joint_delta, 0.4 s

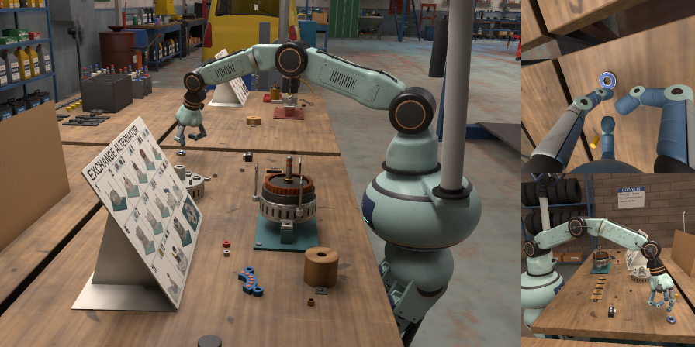R joints 20 60 46 -9 50 -150, 702 -299 51, 26 -25 -93, -66 66 -36, 9, tips 0 0 147, 16 9 108, -16 9 108. Torso joints 309. Base. Camera 358 1418 536, 4 -95 -32, -100 -5 3

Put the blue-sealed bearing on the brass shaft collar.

R507527452501505476500t500500500i500500500m500500500
